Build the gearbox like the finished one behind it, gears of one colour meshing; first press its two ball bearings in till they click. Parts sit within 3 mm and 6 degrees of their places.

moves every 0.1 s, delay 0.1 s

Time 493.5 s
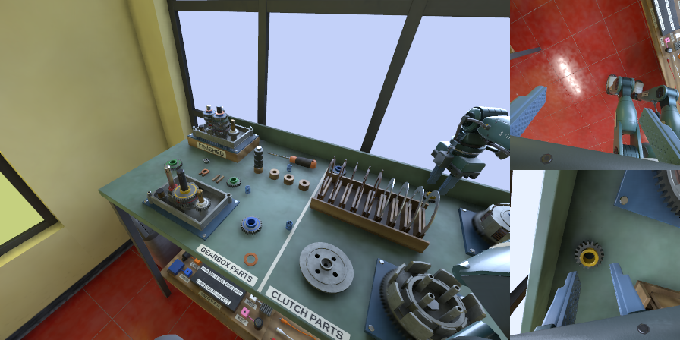C538 R637610370500600500497500400036e616545299 L389556267500600500594500534110e369529201 E480538

R507518504
R504516503
R502513501
R500509501
R500505500
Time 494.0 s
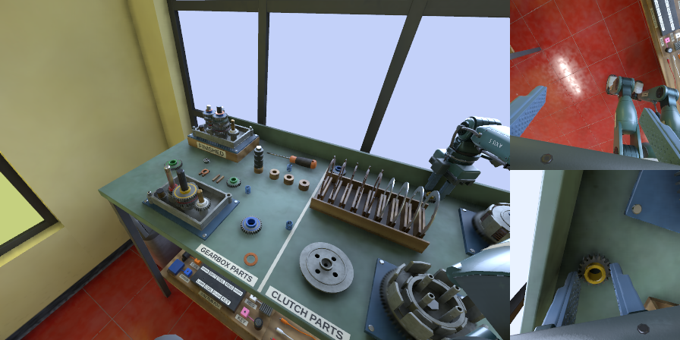C538 R640618372500600500497500400036e612549303 L389556267500600500594500534110e369529201 E480538

hold
hold
R500500500500500500464
hold
hold
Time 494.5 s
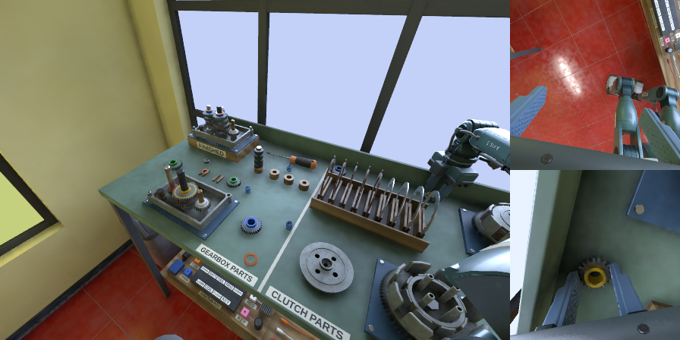C538 R640619372500600500497500400031e612549304 L389556267500600500594500534110e369529201 E480538

hold
hold
hold
R500487500
R499473500
R496459498
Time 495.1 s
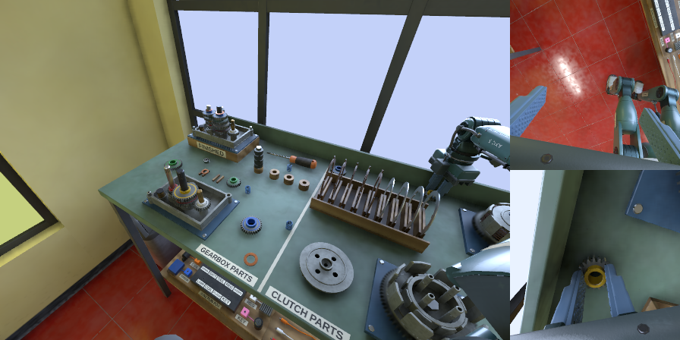C538 R640616372500600500497500400024e612548303 L389556267500600500594500534110e369529200 E480538

R490452496500501500500
R481451493500502500500
R472455491500502500500
R466458490500503500500
R463461489499503500500
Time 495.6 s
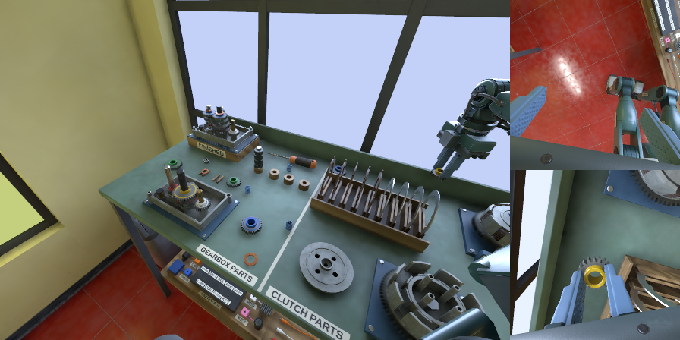C538 R630592369500600501494501400024e618541295 L389556267500600500594500534110e369529201 E480538

R459466488499503500500
R456473486499504501500
R451483485500504501500
R448491485500504501500
R447498485499504500500
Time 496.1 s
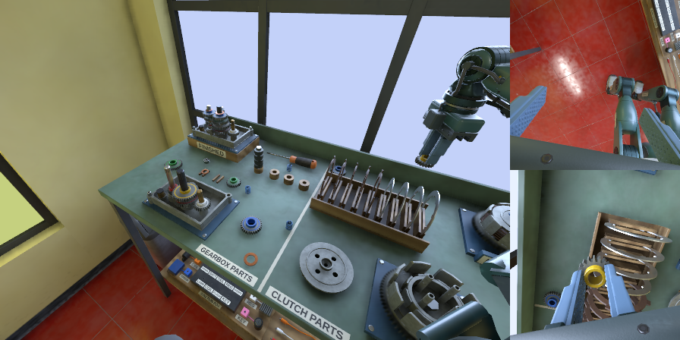C538 R607577362500600501488501401024e621539290 L389556267500600500594500534110e369529201 E480538

R447500485499504501500
R446501485500504501500
R446501485500505501500
R446501485499505500500e492498514 Le500501500
R447501485499504500500
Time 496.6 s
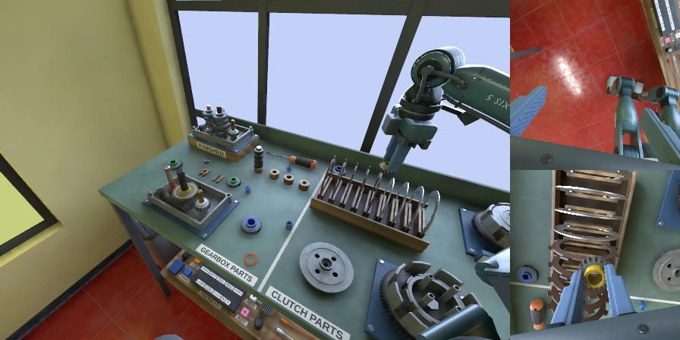C538 R579577355500600501479501402024e620540293 L389556267500600500594500534110e369529201 E480538

R447500485500504501500
R447502485500504501500
R447502485500505501500
R448502485500505500500
R448502485500504500500
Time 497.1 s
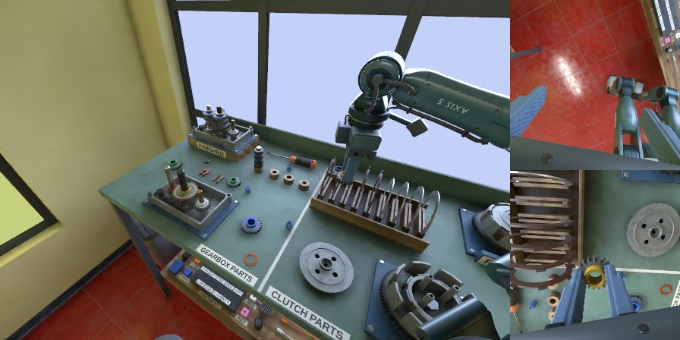C538 R551578347500600500472500404024e612539304 L389556267500600500594500534110e369530201 E480538

R448503485500504500500e471498528 Le500500499
R447503485500505501500e466498528
R448502485500505501500e463499527
R448502485500504500500e460500526
R450502486500504500500e460499523
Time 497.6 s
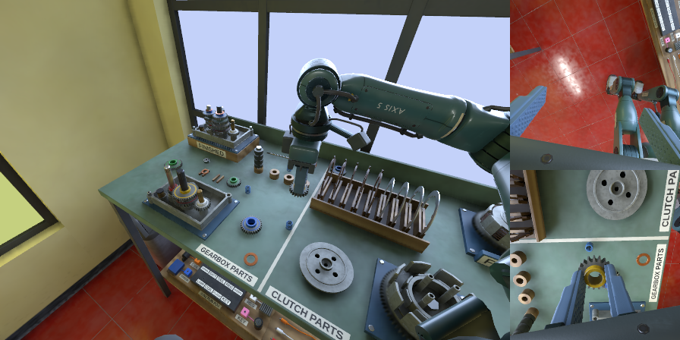C538 R523580339500600500464500407024e596539318 L389556267500600500594500534110e369530201 E480538

R459501489500503501500e465498517
R471501492500503501500
R486501496
hold
R500500500
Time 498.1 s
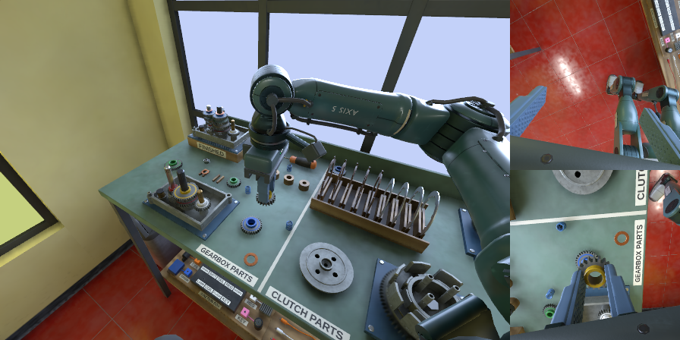C538 R507581334500600500460500408024e580539327 L389556267500600500594500534110e369530201 E480538

hold
B501501500
B504503500
B511508500
B519515500
B528521500
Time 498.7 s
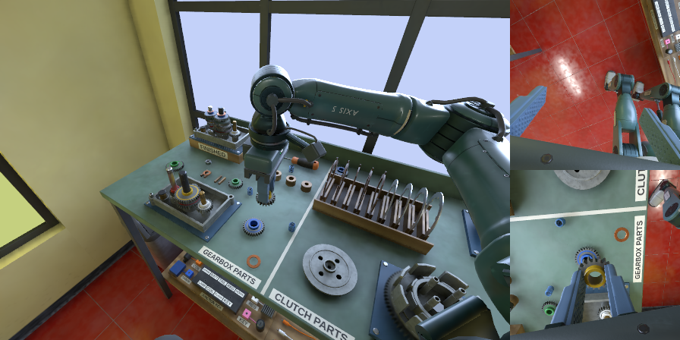C538 R507581334500600501460500408024e581539326 L389556267500600500594500534110e370530200 E480538

B534527501
B539530501
B543533500
B546535500
B547536501
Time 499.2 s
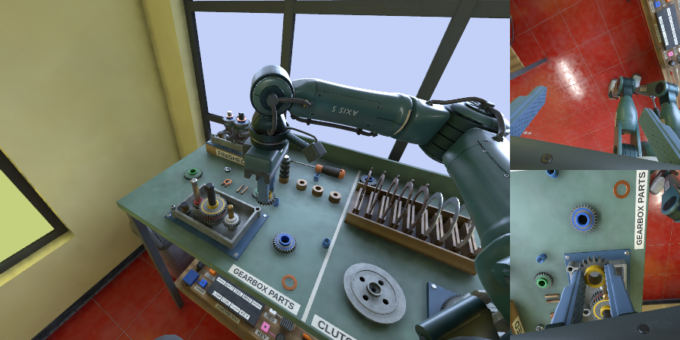C538 R507581334500600500460500408024e583539325 L389556267500600500594500534110e372530199 E480538

B546536501
B544534501
B541531500
B536528500
B530523500
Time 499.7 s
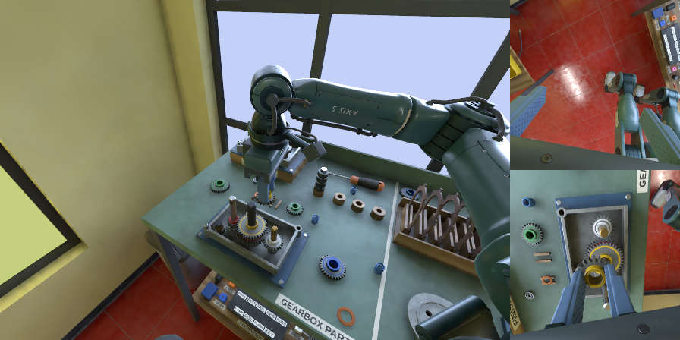C538 R507581334500600500460500408024e583539325 L389556267500600500594500534110e371530199 E480538

B523518501
R501499499 B515511500
B507505500
hold
hold
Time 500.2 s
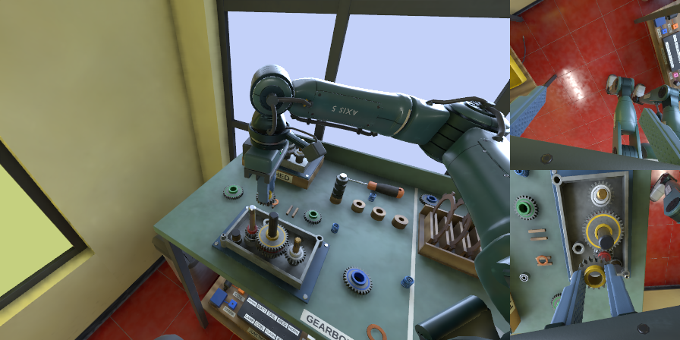C538 R507581334500600500460500408024e581539326 L389557267500600500594500534110e369530201 E480538

hold
hold
R490502500
R481505500
R480508500
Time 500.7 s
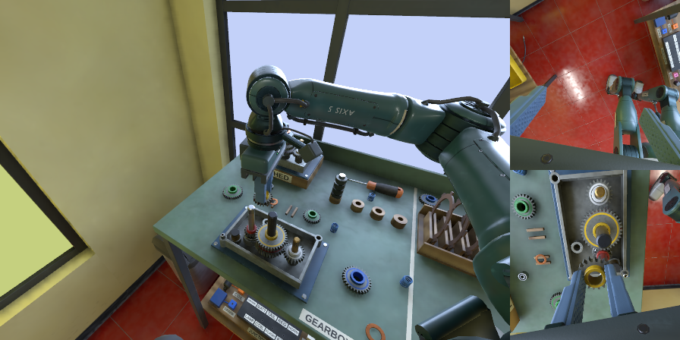C538 R504581334500600500460500408024e579539327 L389556267500600500594500534110e369530201 E480538

R486509500
R493509500
R497510500
R499512500
R500514500
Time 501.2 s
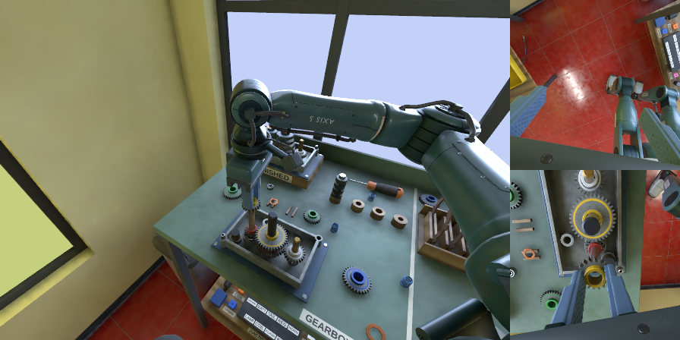C538 R499586334500600500460500408024e573541329 L389556267500600500594500534110e369530201 E480538

R501520500
R500528500
R500532500
R500531500
R500524500
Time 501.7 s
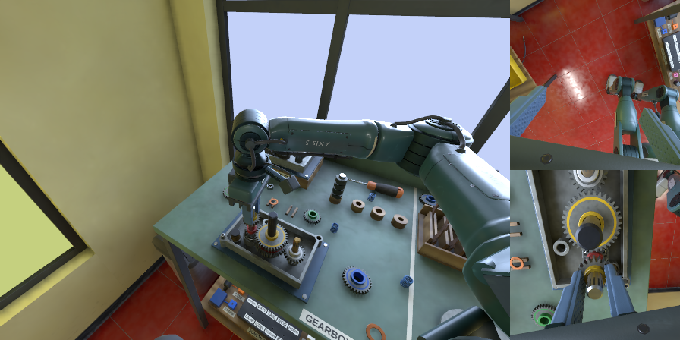C538 R499599334500600500460500408024e574547328 L389556267500600500594500534110e369530201 E480538

R500515501
R500506500
hold
R500500500
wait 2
R500500500500500500510
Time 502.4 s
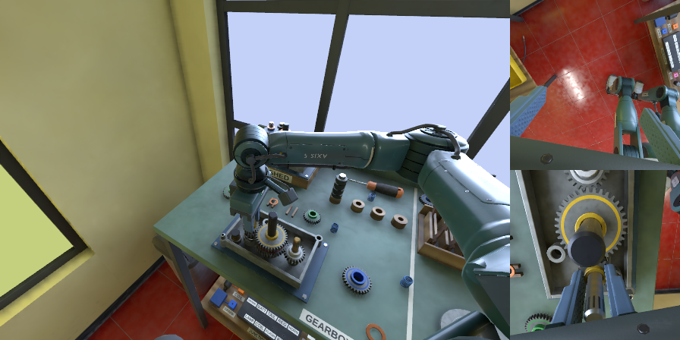C538 R499605334500600500460500408024e574550328 L389556267500600500594500534110e369530201 E480538

hold
hold
hold
R500494500
R500483500
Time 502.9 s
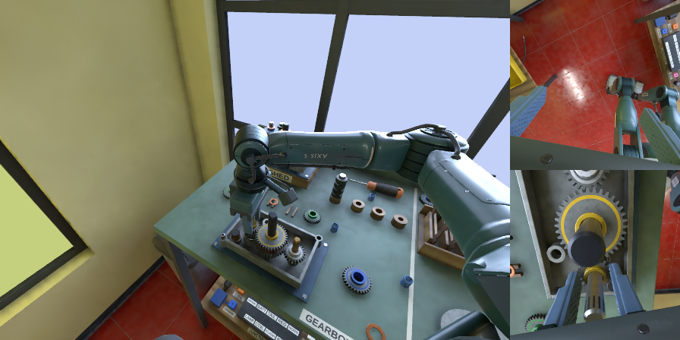C538 R499605334500600500460500408034e574550328 L389556267500600500594500534110e369530201 E480538

R500469500
R500458500
R507455503499499500503
R519462508
R531478513500498500500
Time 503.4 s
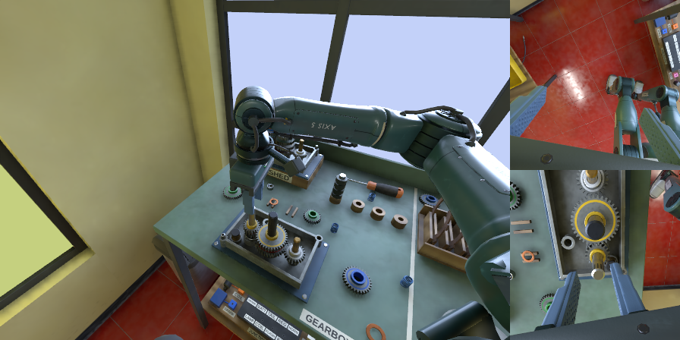C538 R501586335499600500461500408037e575543329 L389556267500600500594500534110e369530201 E480538

R539498517500497499500
R541516519500496499500
R539528518500497500500e533508483
R537533517500497500500e529509483
R536534516500497500500e526509483
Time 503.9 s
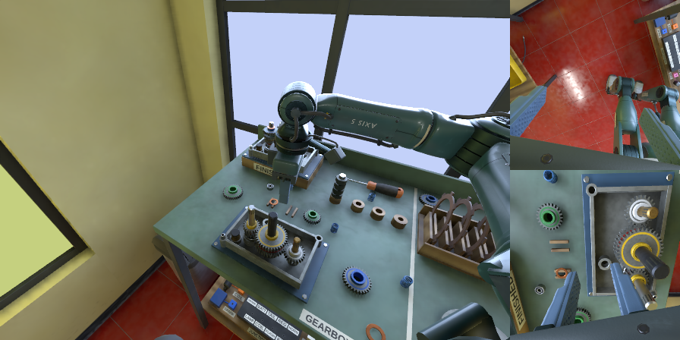C538 R523593345500600500466500406037e594544320 L389557267500600500594500534110e369530201 E480538

R535535516500497500500e524509483
R534534516500497500500
R530529514
R523522511501499500500
R514513507501499500500
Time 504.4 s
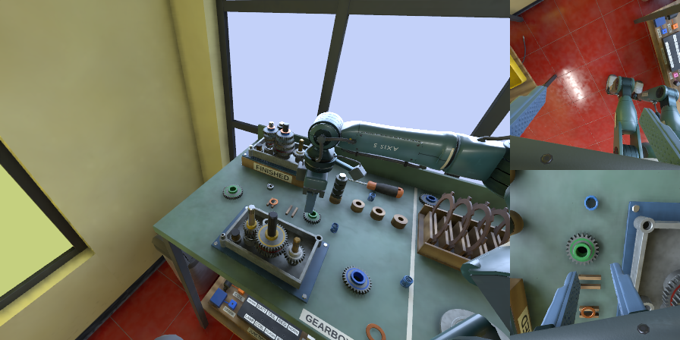C538 R539608352500600499470499405037e602547313 L389556267500600500594500534110e369530201 E480538

R506506502
hold
hold
hold
R501507502
R503515503
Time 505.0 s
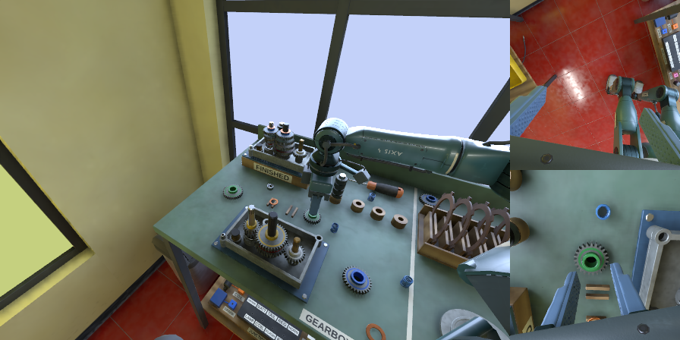C538 R541610353500600500471500404037e604548312 L389556267500600500594500534110e369530201 E480538

R503520502
R501518501
R500513501
R500509500
R500505500
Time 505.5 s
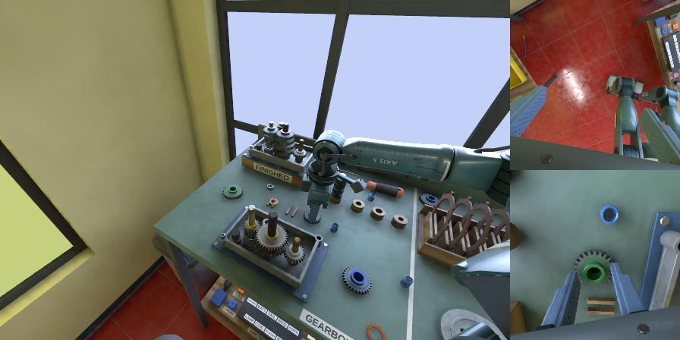C538 R542618354500600500471500404037e603551312 L389556267500600500594500534110e369530201 E480538

hold
hold
R500500500500500500463
hold
hold
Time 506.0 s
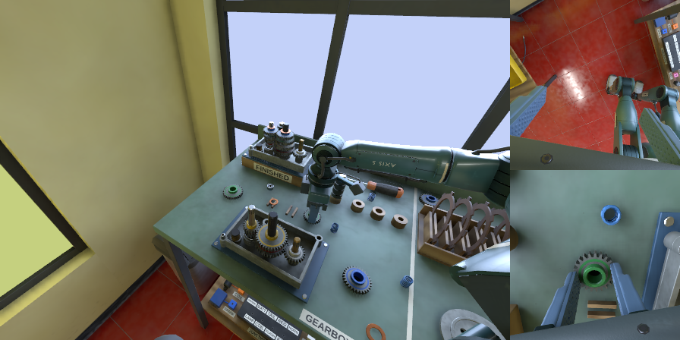C538 R542620354500600500471500404034e603551312 L389556267500600500594500534110e369530201 E480538

hold
hold
hold
R500487500
R499472499
R491459495
